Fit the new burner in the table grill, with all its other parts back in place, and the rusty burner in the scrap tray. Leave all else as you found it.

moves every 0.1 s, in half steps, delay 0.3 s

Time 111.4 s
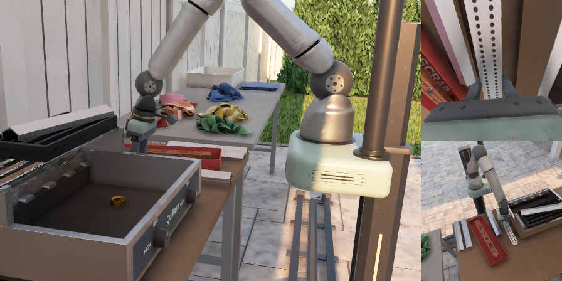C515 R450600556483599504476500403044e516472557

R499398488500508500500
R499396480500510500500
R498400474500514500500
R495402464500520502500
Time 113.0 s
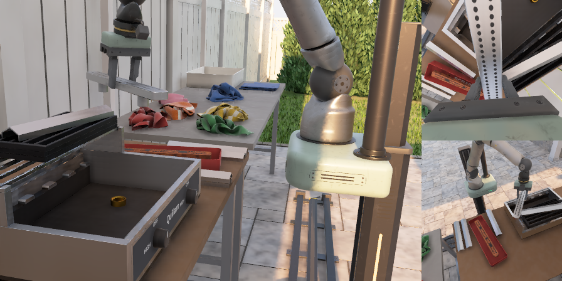C515 R447541520486598513419496442044e538455538

R495508438498534502500
R495512438498534502500
R495518436498534502500
R493528436498534502500
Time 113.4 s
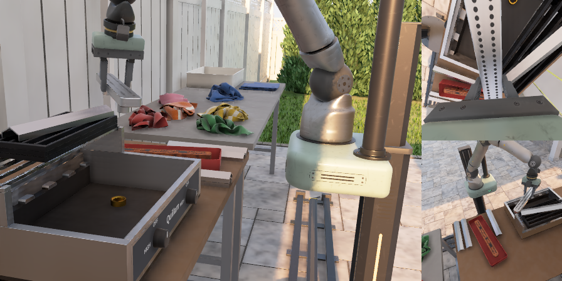C515 R446542506488598516406494466044e535460530

R493538436498534502500
R495556436498532502500
R496570440498530502500
R497582452500526502500
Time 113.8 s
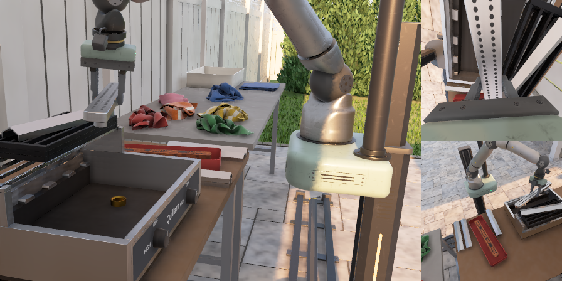C515 R445547492492598518400493493044e530467520

R497590462500520502500
R498596474498514502500
R499598484498508502500
R499590492500504500500
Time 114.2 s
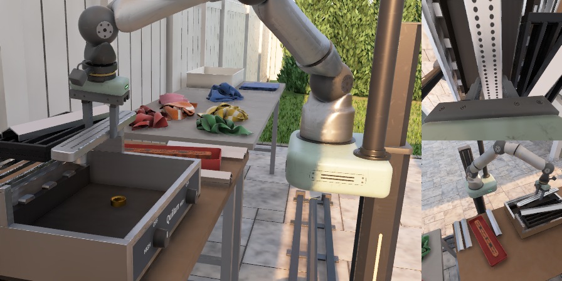C515 R444565479495598519402492516044e524478510

R500576498e479538491
R500558500e484528497
R500540502
R502520500
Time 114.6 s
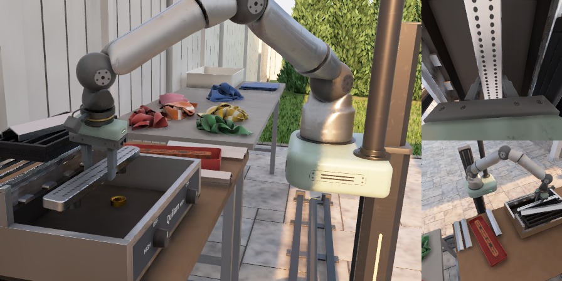C515 R444586476495598519403491522044e519489504

R502506500
hold
hold
R500498500
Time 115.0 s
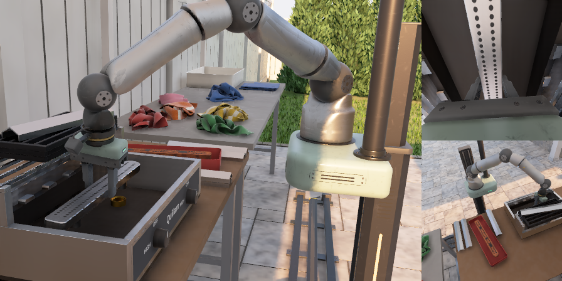C515 R444594476495598518403491522044e517493504

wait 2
R498506500500502500500
R494516500
R492528503
R492532503
R494528500
R496520500
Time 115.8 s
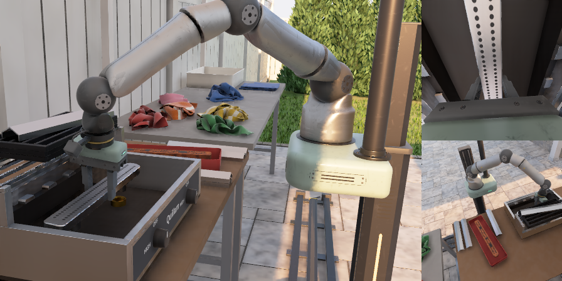C515 R443596476495598519403491523044e516495503

R500518500
R500516500
R500510500
hold
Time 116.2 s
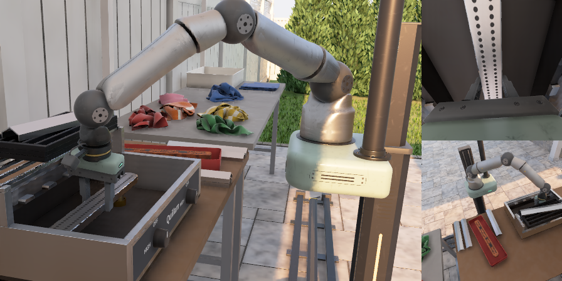C515 R442603477495598519403491523044e514500502

hold
R500504500500500500514
hold
hold
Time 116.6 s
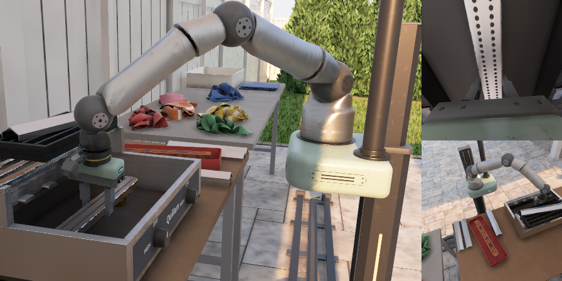C515 R442605477496598519403491522044e513501502

hold
R500500500
hold
hold
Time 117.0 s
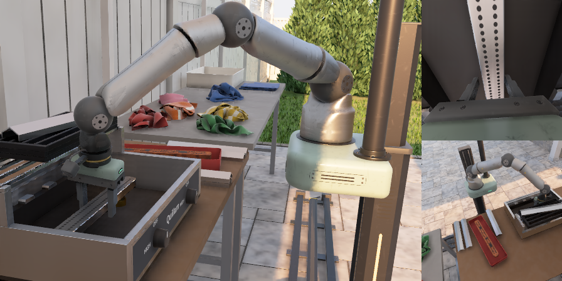C515 R442605477496598519403491522058e513501502

hold
R500488500
R502472500
R508446499
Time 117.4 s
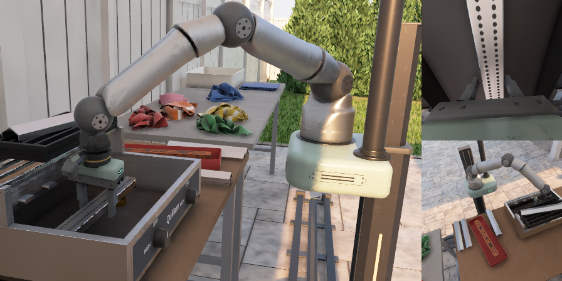C515 R442605477496598519403491522058e513501502

R512424497
R512406495
R512400497
R506406504502494500500
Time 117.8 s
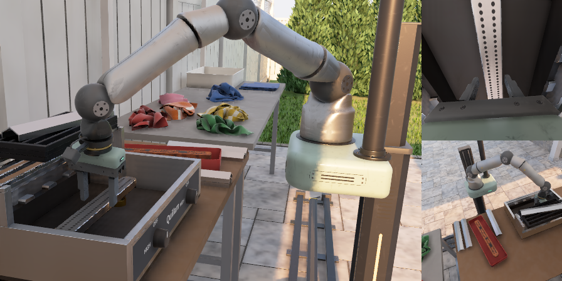C515 R443597477495598518403491522058e515497503

R499414510502486500500
R493422515502476502500
R489430519502466502500
R489440521502462502500
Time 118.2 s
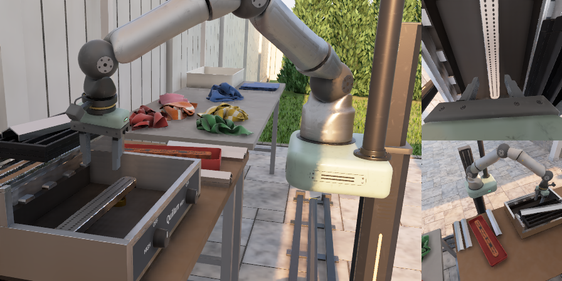C515 R445575476494598519402491519058e521485505

R488450523504458504500
R490458523504456504500
R488464523502456502500
R488472523504456502500
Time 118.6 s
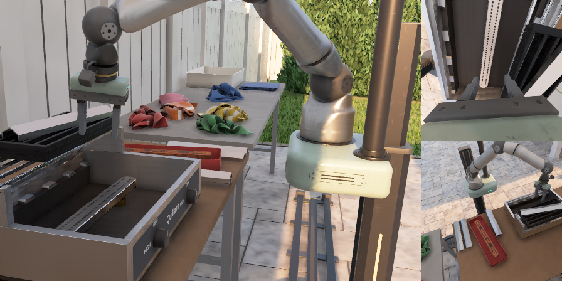C515 R442560481488598518401489492058e525477511

R488474523504458504500
R489478521502458504500
R490478523502456502500
R489482521504456502500
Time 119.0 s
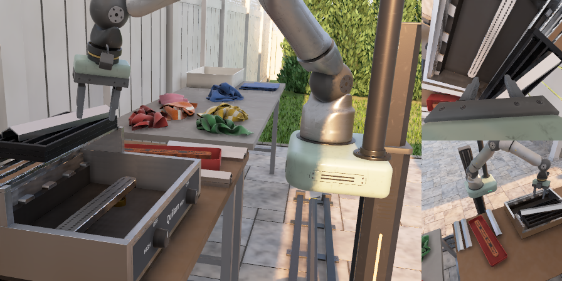C515 R440553486480597515410488459058e528470517

R489484521504458504500
R489484521502458504500e503482540
R490486523502456502500
R488488523502456502500
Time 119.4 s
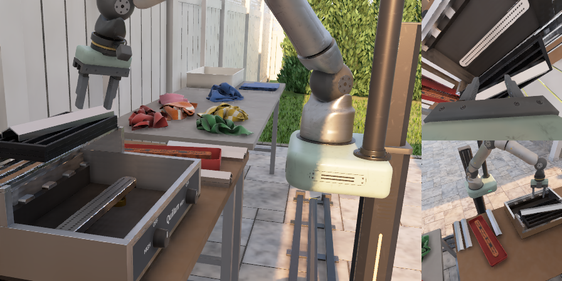C515 R437548491473596510429487431058e530466524

R489490519502456504500
R491490521504456504500
R492490523504458504500
R491492521502458502500
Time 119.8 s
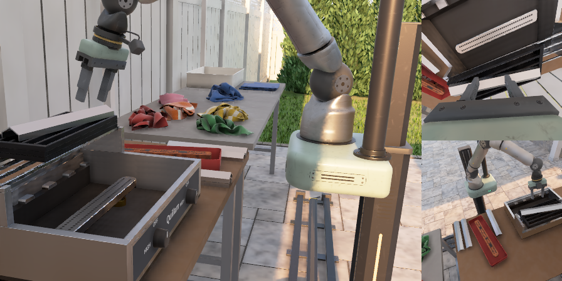C515 R435545495469595501457487411058e530462532

R491492521502456502500
R491492521502456504500
R491490521504456504500
R491490521504456502500
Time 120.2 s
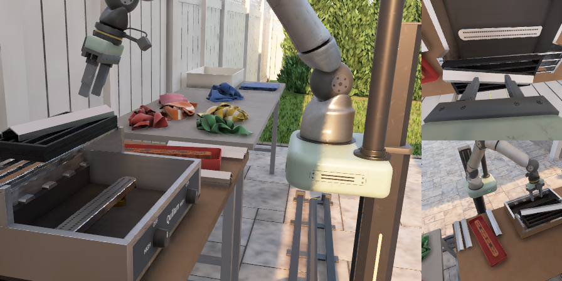C515 R433543500468594493489489401058e530460540

R491492521502456502500
R492494523502456504500
R494494523502456504500
R493494521504456502500
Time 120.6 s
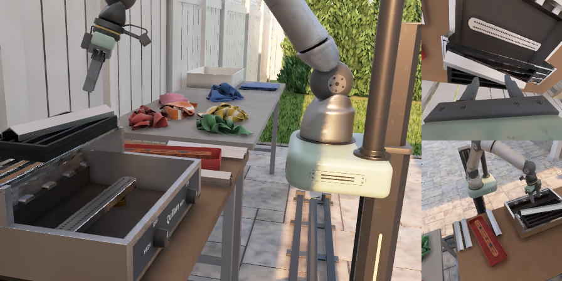C515 R431541505469594484523491403058e529460548

R491492521504458502500
R492494523502458504500
R494494523502456504500
R493496521504458502500
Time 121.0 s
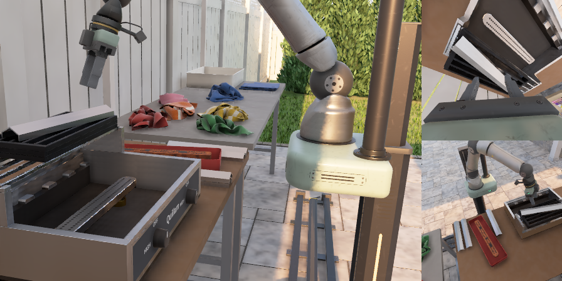C515 R429540510474594477554495416058e527462555

R493498521504460502500
R495500518502464502500
R497502516500472502500
R497504510500480502500
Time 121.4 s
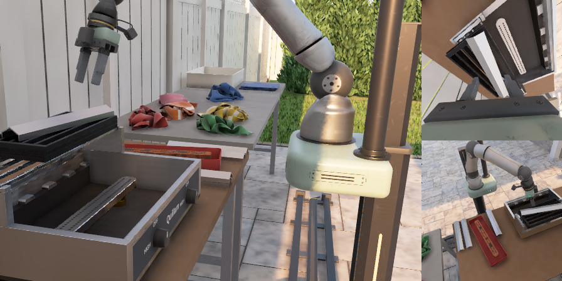C515 R428538514480594472579498438058e523466562

R498504506502486502500
R498504504502492502500
hold
R500502500
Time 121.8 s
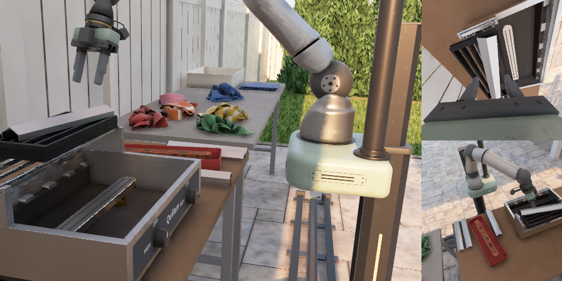C515 R427539518485594469589500455058e520469566

R500502500
hold
hold
hold
R495504488
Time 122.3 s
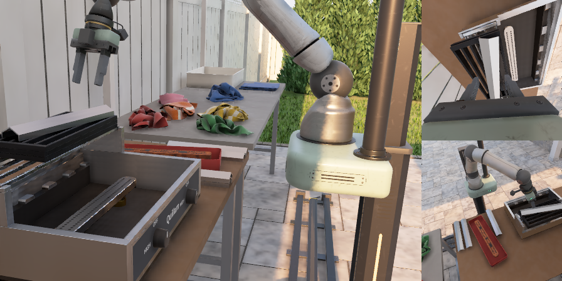C515 R427540518485594469591500457058e520469566

R488508475
R479518453
R469526436
R469542430
R472552442500500500500
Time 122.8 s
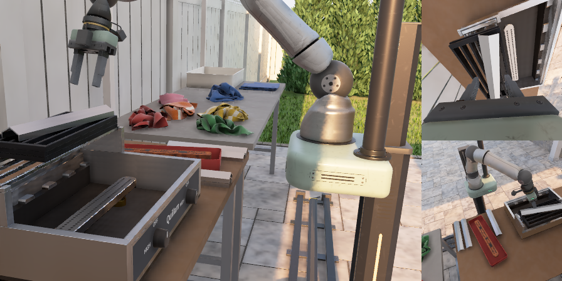C515 R426540515485594469591500457058e518471565

R483552465
R493550484
R498544498
R500536500
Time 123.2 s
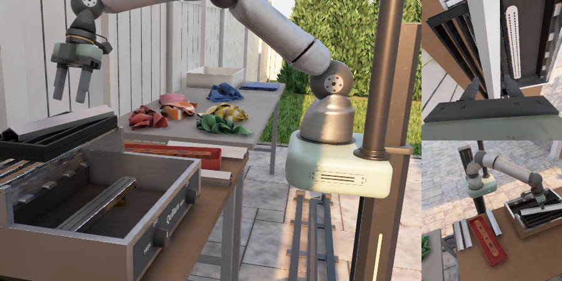C515 R419549502486594469591500458058e509480556

R500520500
R500508500
hold
hold
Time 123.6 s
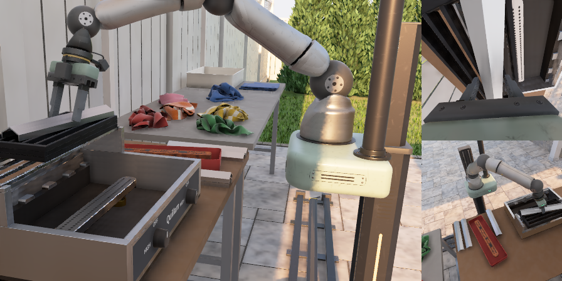C515 R418559500485594469591500457058e507483555

R500500500500500500460
R500500500500500500460
R500500500500500500460
R500500500500500500490
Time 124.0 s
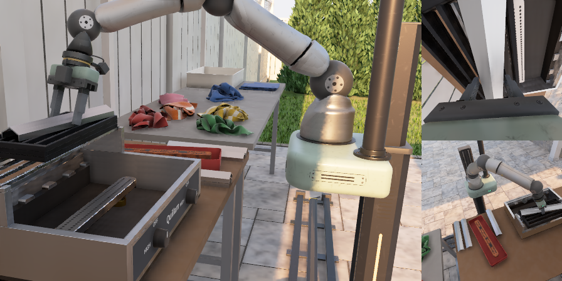C515 R418560500485594469591500457058e506484555

R500500500500500500490
R500500500500500500490
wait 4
R500492500
R500482500
R500468500
R500462500
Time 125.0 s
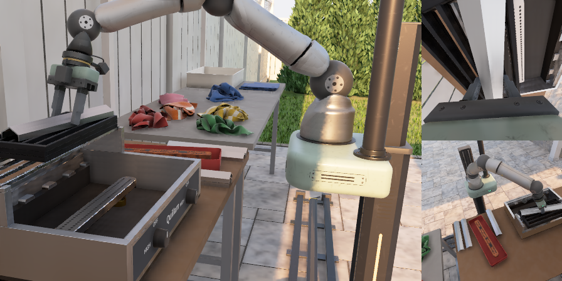C515 R418560500485594469591500457050e506484555

R500464500
R500470500
R502484500
R500494500
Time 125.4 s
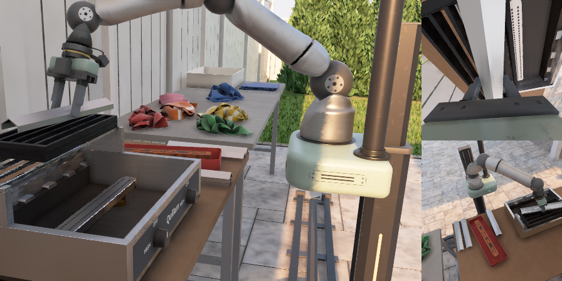C515 R418555500485594469591500457050e508482555

hold
R500498500
hold
hold
R507500489500504500500
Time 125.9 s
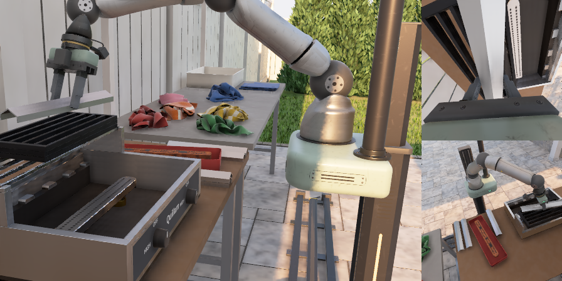C515 R418551500485594469591500457050e508481555

R518500477500510500500
R533502455500520500500
R546504439500528500500
R555506426500532500500e535462459
R560506421500536500500
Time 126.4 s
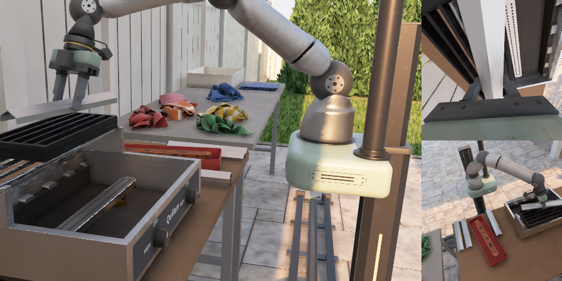C515 R421551496484594470588500452050e510479553

R562506421500536500500
R562504419500536500500
R560506419500536500500
R560506419500536500500
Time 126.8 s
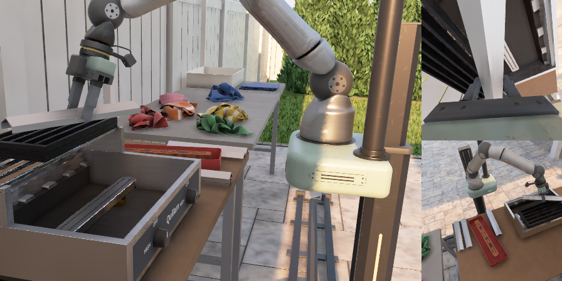C515 R433553479476594475572500431050e517471544

R562506419500536500500
R560508419500538500500
R558514422498538500500
R554522422498536500500
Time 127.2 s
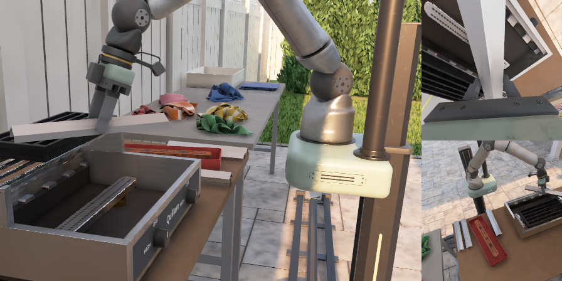C515 R447554461470594483550500413050e527466529

R547536424500536500500
R539552427500534500500
R522570438500532500500
R500578450500530500500
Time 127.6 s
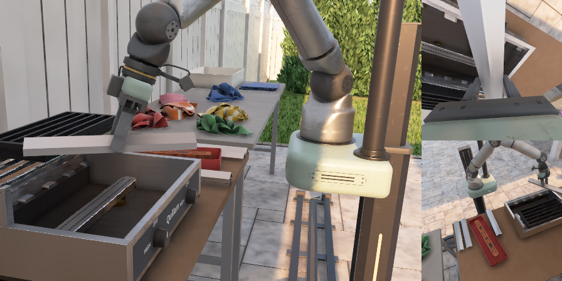C515 R460559444467594492523500403050e534467513

R473574466498528500500
R451560482498524500500
R424538500500520500500
R405520511500516502500
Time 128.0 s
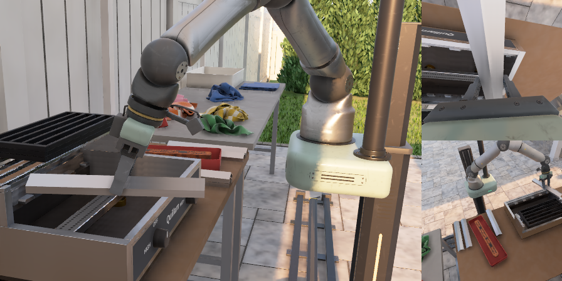C515 R463575430466594501498500400050e535480496

R405508519498514502500
R417500520498510500500
R435498515500506500500
R455498509500504502500
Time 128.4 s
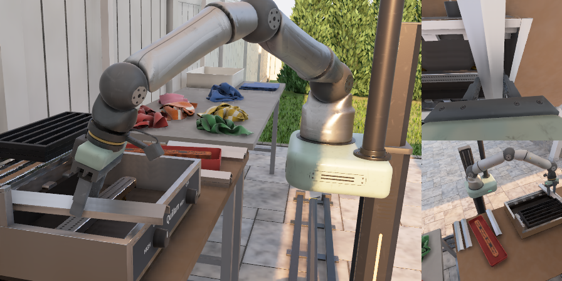C515 R445583431466594506483500401050e526498490

R476498504500504502500
R490496503
hold
hold
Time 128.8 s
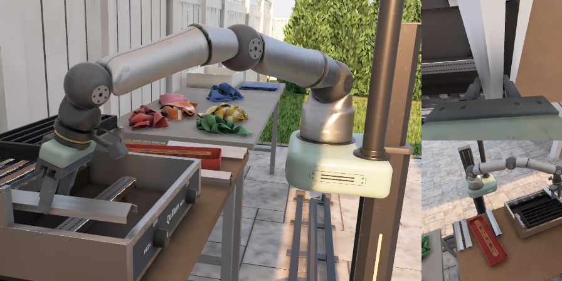C515 R432583434467594507478500402050e518513491

hold
R500512500
R500526500
R500534500
R500534500
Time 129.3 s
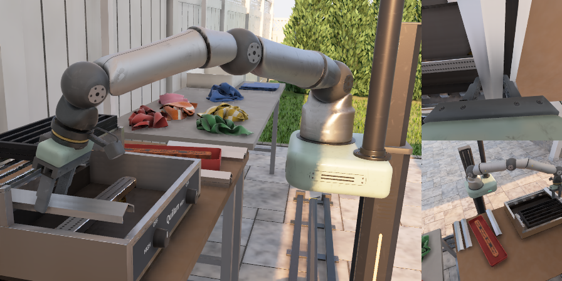C515 R432583434467594508477500403050e517515490

R500534502
R500534500
R500530500
R500524500
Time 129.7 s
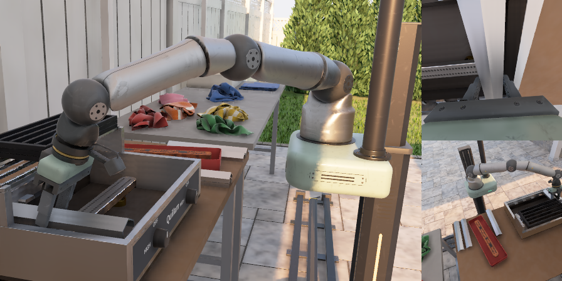C515 R432591434467594508477500403050e517519490

R500514500
R500504500
hold
hold
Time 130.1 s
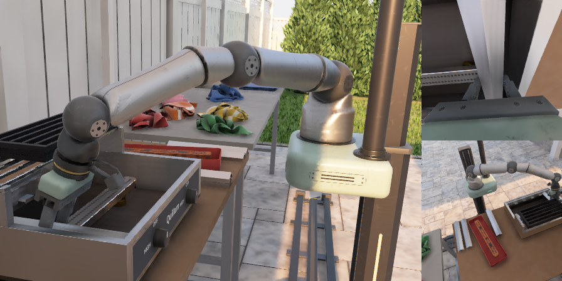C515 R432597434467594508477500403050e516522489

R500500500500500500510
R500500500500500500508
hold
hold
hold
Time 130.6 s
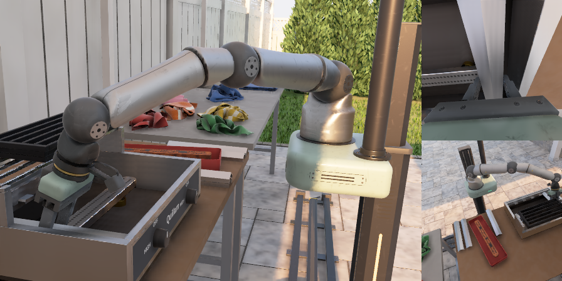C515 R432597434467594508477500403050e516523489

hold
R500488500
R500474500
R502460502
R507454510
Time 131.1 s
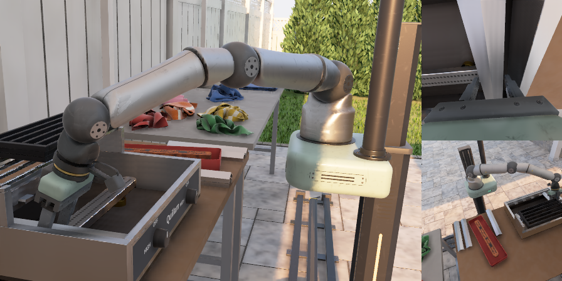C515 R432597434467594508477500403058e516523489

R516454533500500498500
R528462558500500496500
R540470575500500496500
R546478587500500494500e520390559
